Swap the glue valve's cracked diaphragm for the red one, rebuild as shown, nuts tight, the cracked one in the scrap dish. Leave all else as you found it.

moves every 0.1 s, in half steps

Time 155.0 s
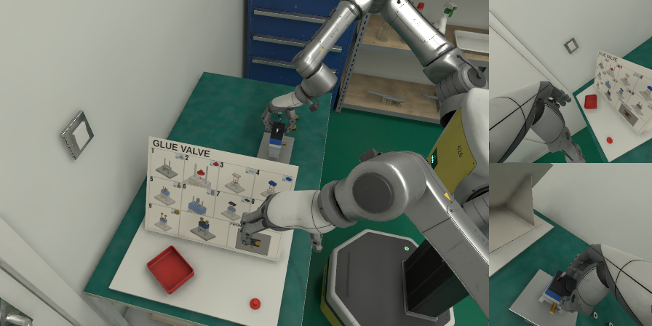C550 R535709464498600491403500524040t514522634i524578635m507578636r489578631e608616522 L522638324500600500597500477104t509510633i525388635m507387635r489387631e608620262

Rt500499500m500495500r500495500
Rt500505499i500498499m500498499r500495500
Rt501513498i500495499m500498499r500499500
Rt502519496i499493498m500497498r500498500
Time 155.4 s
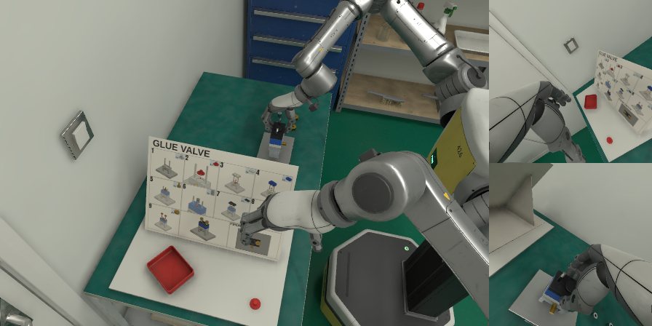C550 R534709464498600491403500524038t514522634i525577635m507577635r489577632e608616522 L522638324500600500597500477104t509510633i525388635m507387635r489387631e608620262

Rt501518496m500496498
R502498500t501518496i499490498m499493498r500497499
R502488500t501517496r500496499
R502474502t501517497
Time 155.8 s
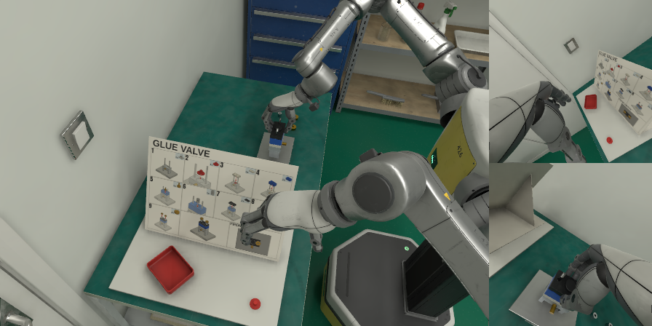C550 R534708464498600491403500524037t514523634i524577635m506577635r489577631e608616522 L522638324500600500597500477104t509510633i525388635m507387635r489387631e608620262

R502452502t501517496r500497499e516476497
R502438502t501517496
R501430508t501518496m500494499
R497432521t501518496
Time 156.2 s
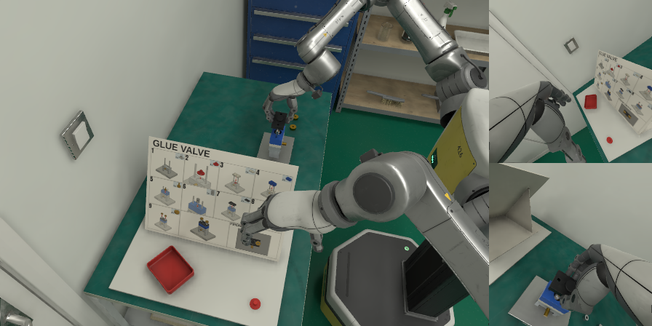C550 R534696465498600491403500524037t514523634i524576635m506576636r489576631e613610523 L522638324500600500597500477104t509510633i525388635m507387635r489387631e608620262

R486448547t501518496
R478470571t501518496
R471488592t501518496
R467496603t501518496e526526532
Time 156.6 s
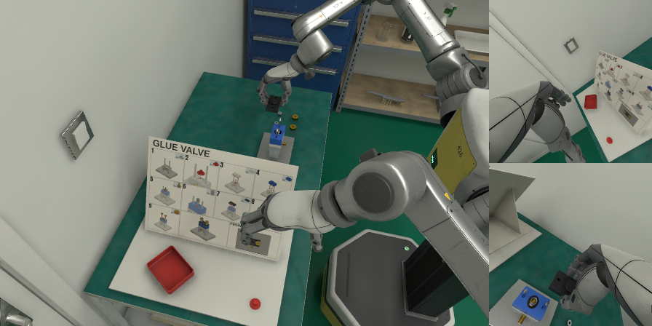C550 R529690480498600491403500524037t514523634i524576635m506576636r489576631e620612529 L522638324500600500597500477104t509510633i525388635m507387635r489387631e608620262

R465502605t501518496
R467510605t501518496
R469526601t500518496
R471546590t500518496
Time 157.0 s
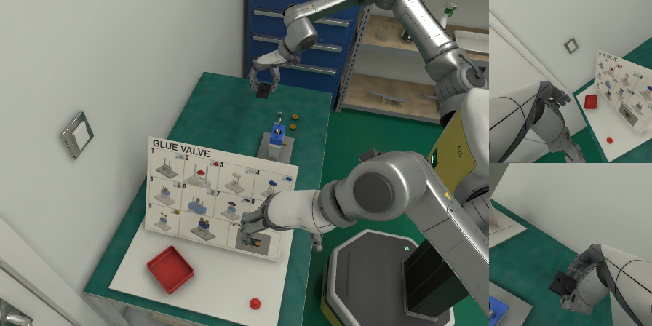C550 R521694501499600491403501524037t514523634i524576635m506576636r489576631e623619535 L522638324500600500597500477104t509510633i525388635m507387635r489387631e608620262

R476570573t500518496
R483590554t500518496e477544506
R491602530t500518496
R498606513t500518496m500494498
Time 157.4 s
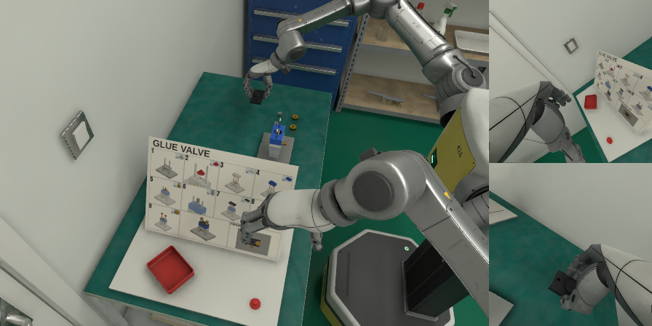C550 R518713511499600491403501524037t514523634i524576635m506576636r489576631e620628537 L522638324500600500597500477104t509510633i525388635m507387635r489387631e608620262

R502608502t500518496
R504604497t500518496
R503588495t500518496
R504566497t500518496
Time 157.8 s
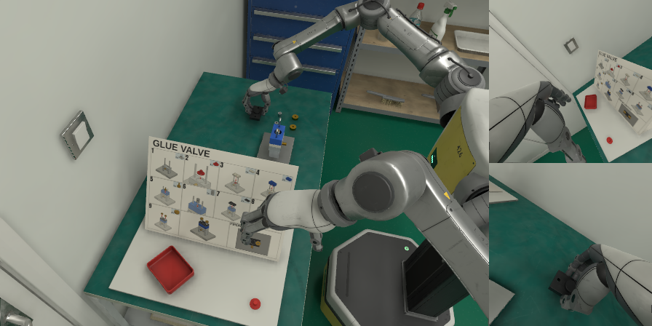C550 R518733511498600491403500524037t514523634i524576635m506576636r489576631e614638537 L522638324500600500597500477104t509510633i525388635m507387635r489387631e608620262

R502542498t500518496
R502522500t500518496
R502508498t500518496
Rt500518496
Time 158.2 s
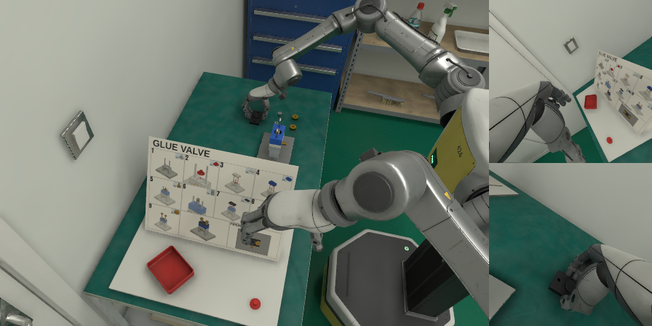C550 R518737511498600491403500524037t514523634i524576635m506576635r489576631e612641536 L522638324500600500597500477104t509510633i525388635m507387635r489387631e609620262

Rt500518496r500498500
R502500500t500518496
Rt500513498i500493499m500496499
Rt500505500i500498500m500499500r500499500
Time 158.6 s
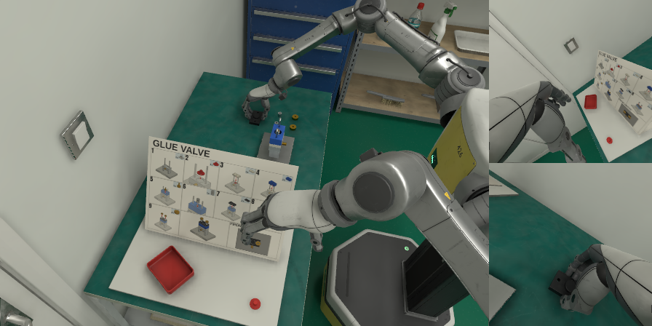C550 R518737511498600491403500524037t514522634i525576635m506576635r489576631e612641536 L522638324500600500597500477104t509510633i525388635m507387635r489387631e608620262

Rt500499500i500501500m500501500r500500499
Rr500501500
Ri500501500m500501500r500502500
Rt500500499i500501500m500502500
R504498499t500498500i500503500m500504501r500503500
R504490499t499496500i500504500m500506501r500504500
R502476500m500507500e502486498
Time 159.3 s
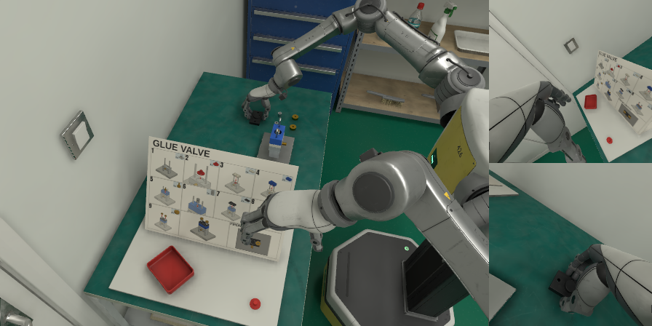C550 R518737511498600491403500524045t513519634i525580635m506580636r489580631e612640536 L522638324500600500597500477104t509510633i525388635m507387635r489387631e608620262

R502452500t500499500i500502500r500503500
R502430500i500502500m500501500r500502500
R502410500t500501500m500499500
R504398499t500501500
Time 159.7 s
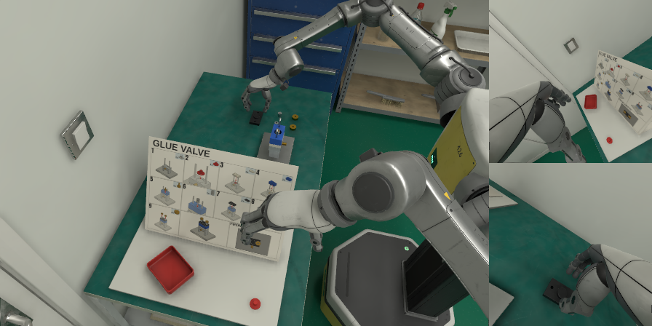C550 R518724511498600491403500524049t513518634i525583635m506584635r488583631e616634537 L522638324500600500597500477104t509510633i525388635m507387635r489387631e609620262

R507394493
R507396483e522456496
R512404465e514452489
R519414446
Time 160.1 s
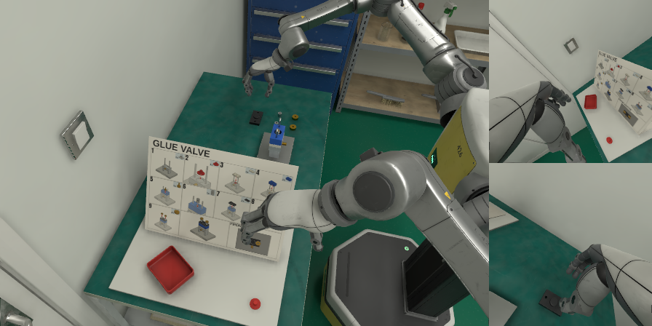C550 R519703507497600491403500524048t513518634i525583635m506583635r488583631e622624537 L522638324500600500597500477104t509510633i525388635m507387635r489387631e608620262

R528434428
R532454415
R535474407
R536488401
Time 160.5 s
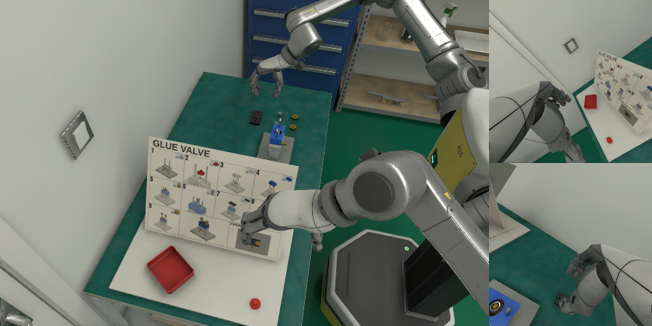C550 R525693491497600491403499524048t513518634i525583635m506583635r488583631e622616533 L522638324500600500597500477104t509510633i525388635m507387635r489387631e608620262

R536496401e472468464
R536500402
R534506413
R528512428
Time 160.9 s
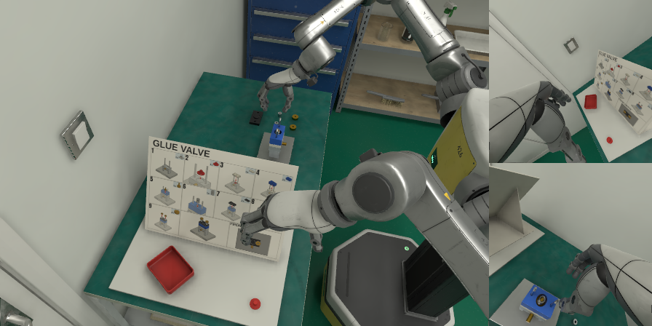C550 R532693471497600491403500524048t513518634i525583635m506583635r488583631e617610526 L522638324500600500597500477104t509510633i525388635m507387635r489387631e608620262

R520516454
R512516476
R507512491500500500500
hold
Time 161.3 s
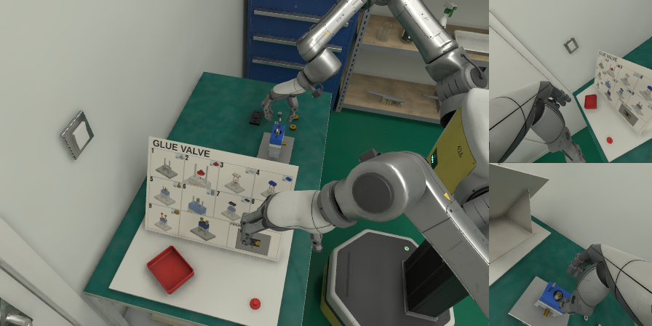C550 R535696464498600491403500524048t513518634i525583635m506583635r488583631e613610523 L522638324500600500597500477104t509510633i525388635m507387635r489387631e608620262

hold
hold
R502508502
R500520502
R500540502
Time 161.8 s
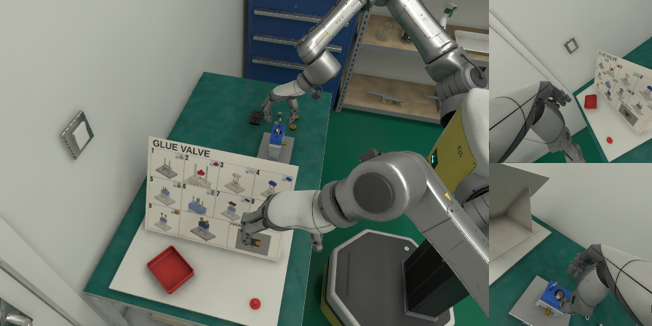C550 R534699464498600491403500524048t513518634i525583635m506583635r488583631e612611523 L522638324500600500597500477104t509510633i525388635m507387635r489387631e608620262

R501554504e477520494
R502564502
R504566501
R504562499
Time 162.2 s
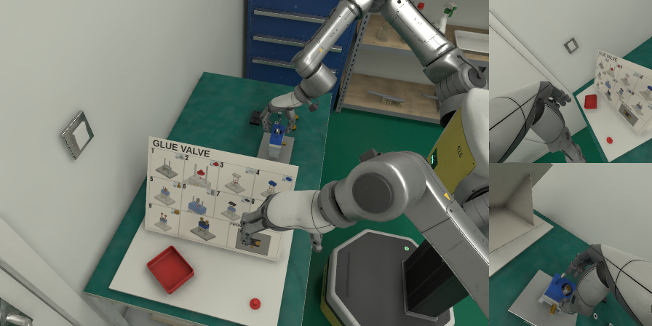C550 R534711464498600491403500524048t513518634i525583635m506583635r488583631e607616521 L522638324500600500597500477104t509510633i525388635m507387635r489387631e608620262

R504554501
R502538502
R502524502
hold
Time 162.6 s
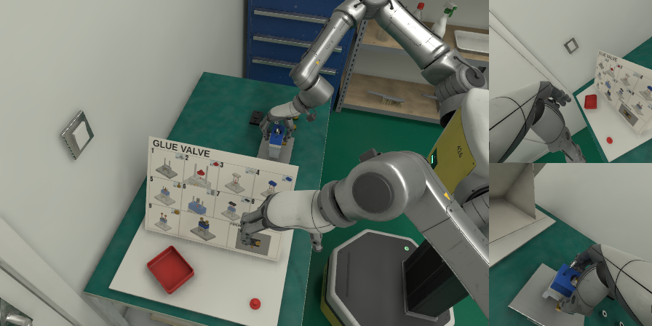C550 R534720464498600491403500524048t513518634i525583635m506583635r488583631e603621521 L522638324500600500597500477104t509510633i525388635m507387635r489387631e608620262

hold
hold
hold
Rt500502500i500498500m500498500r500498500 Lt500498500i500502500m500502500r500502500
Rt501505500i500495500m500495500r500495500 Lt501495501i500505501m500505500r500505500
